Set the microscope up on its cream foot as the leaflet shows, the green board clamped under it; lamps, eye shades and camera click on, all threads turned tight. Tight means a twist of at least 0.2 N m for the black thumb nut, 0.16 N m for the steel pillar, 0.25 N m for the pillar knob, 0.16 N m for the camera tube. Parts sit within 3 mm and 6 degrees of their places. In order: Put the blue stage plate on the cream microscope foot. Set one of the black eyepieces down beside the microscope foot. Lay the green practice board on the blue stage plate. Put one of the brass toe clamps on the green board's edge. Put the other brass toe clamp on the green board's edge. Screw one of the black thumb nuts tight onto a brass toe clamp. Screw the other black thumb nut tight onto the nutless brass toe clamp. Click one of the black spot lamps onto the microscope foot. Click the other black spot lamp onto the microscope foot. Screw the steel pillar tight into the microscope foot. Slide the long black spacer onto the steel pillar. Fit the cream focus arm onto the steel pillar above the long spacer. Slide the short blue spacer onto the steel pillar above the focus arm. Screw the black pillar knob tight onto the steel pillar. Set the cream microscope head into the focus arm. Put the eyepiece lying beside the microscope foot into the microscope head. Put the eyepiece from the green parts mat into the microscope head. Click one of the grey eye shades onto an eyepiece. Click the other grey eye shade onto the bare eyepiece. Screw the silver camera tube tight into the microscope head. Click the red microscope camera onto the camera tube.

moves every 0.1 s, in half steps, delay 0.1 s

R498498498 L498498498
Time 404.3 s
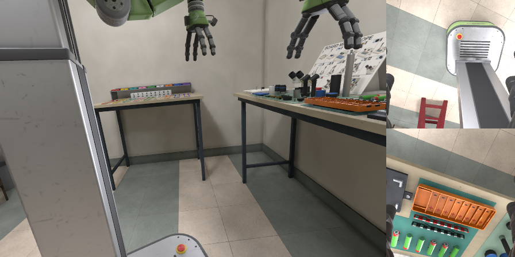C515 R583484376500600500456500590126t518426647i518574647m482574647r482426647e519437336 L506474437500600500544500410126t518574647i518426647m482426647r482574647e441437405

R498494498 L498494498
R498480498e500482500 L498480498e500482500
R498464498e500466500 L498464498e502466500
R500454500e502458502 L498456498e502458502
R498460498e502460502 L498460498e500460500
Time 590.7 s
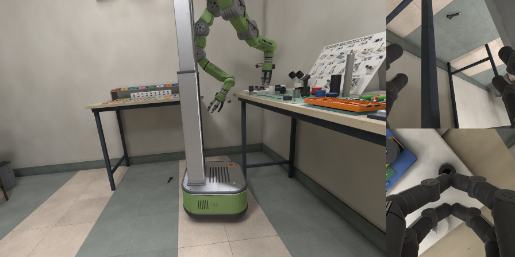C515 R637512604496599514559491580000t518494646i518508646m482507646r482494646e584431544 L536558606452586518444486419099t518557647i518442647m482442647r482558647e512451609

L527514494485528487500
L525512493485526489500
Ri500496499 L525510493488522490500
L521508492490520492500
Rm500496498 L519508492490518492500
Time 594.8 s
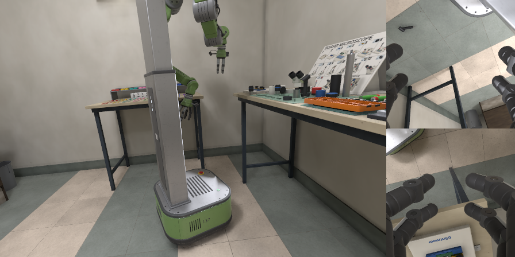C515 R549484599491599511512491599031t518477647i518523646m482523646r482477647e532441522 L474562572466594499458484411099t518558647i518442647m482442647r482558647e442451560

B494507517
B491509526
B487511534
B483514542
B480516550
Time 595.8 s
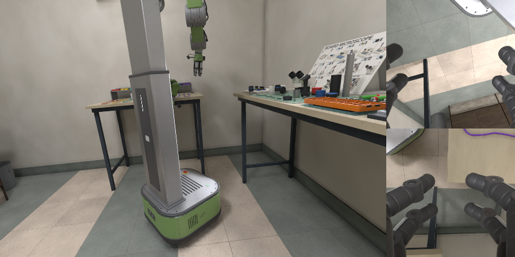C515 R503485621487599507483491598031t518477647i518523646m482523646r482477647e508441541 L438563573468594488485483403099t518558647i518442647m482442647r482558647e410451551

B468525580
B467525582
B467525583
B467526584
B467526584
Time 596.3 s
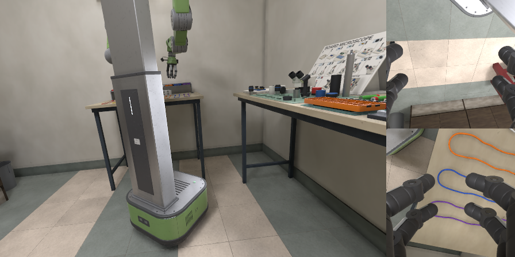C515 R444485626486599502452491587031t518477647i518523646m482523646r482477647e471441553 L398563560474594478518483403099t518558647i518442647m482442647r482558647e376450528

B468525582
B469525580
B470524576
B471523573
B474521568
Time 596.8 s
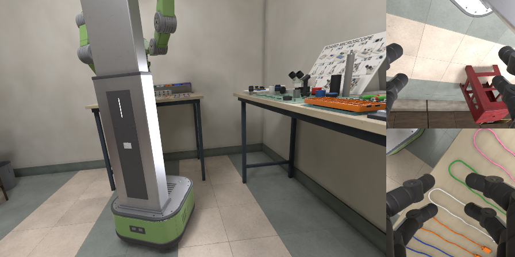C515 R391485615486599498429491569031t518477647i518523646m482523646r482477647e440441553 L367563538481594472546483413099t518558647i518442647m482442647r482558647e356451502

B476520562
B478518556
B481516550
B484513543
B487511535
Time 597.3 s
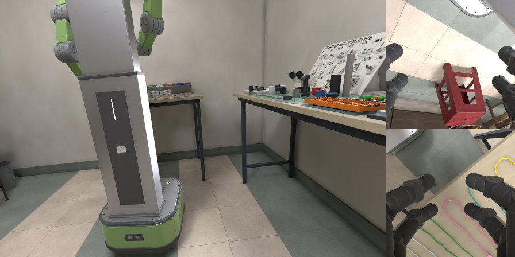C515 R360485599487599496416491554031t518477647i518523646m482523646r482477647e422441549 L351563519487594469562483424099t518558647i518442647m482442647r482558647e348450484

B490509526
B493506518
B496503510
hold
hold
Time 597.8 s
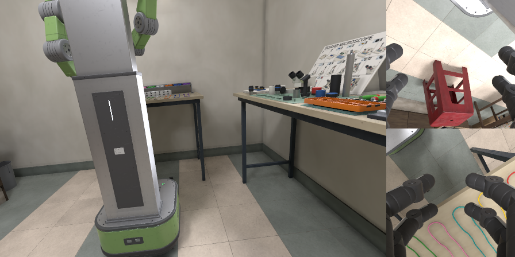C515 R346485589487599495412491546031t518477647i518523646m482523646r482477647e413441545 L345563509490594468569483430099t518558647i518442647m482442647r482558647e346450474

hold
hold
hold
hold
R502498498
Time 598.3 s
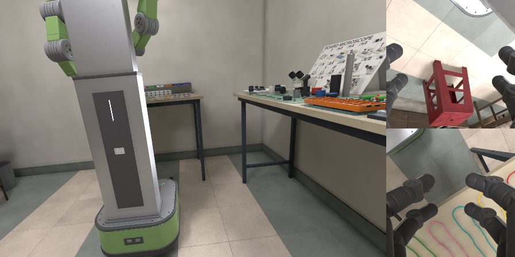C515 R347485590487599494412491546031t518477647i518523646m482523646r482477647e413441545 L345563509490594467569483429099t518558647i518442647m482442647r482558647e346451474

hold
hold
R521498504500480500500 L505484525506490501500t500493500i500505500m500505500r500495500
R540498508500456498500 L509468555511478502500t500488500i500510500m500510500r500490500
R557496511500434498500i500499500 L514456579516468501500t500488500i500511500m500511500r500489500
